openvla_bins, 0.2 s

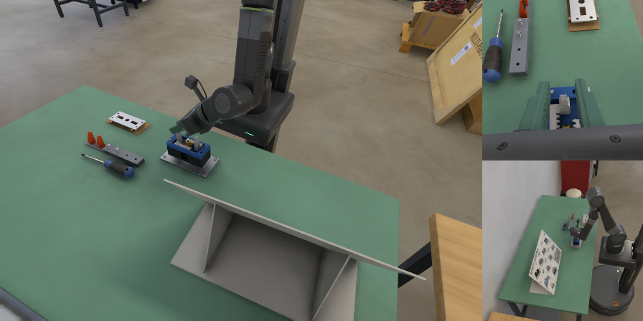R -188 -100 757, -74 18 65, 41 -63 65, 26. Base. Camera 612, 7 -70 -71

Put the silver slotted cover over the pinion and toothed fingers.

107 107 129 118 142 113 152 128 128 128
